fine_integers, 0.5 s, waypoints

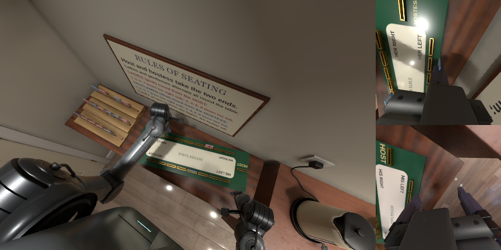R 252 -204 935, 0 0 -100, -69 -73 0, 94. L 383 291 901, 0 0 -100, 96 27 0, 2. Base. Camera 207 31 1672, 31 20 -93, 55 -84 0
25217,-20389,93480,29163,-11576,4,9400,38295,29109,90075,-18998,-24950,4,196,0,0,0

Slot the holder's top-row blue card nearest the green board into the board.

25213,-20386,93482,29169,-11578,5,9400,38223,20963,88732,-18396,-25440,-24,0,2,2,0
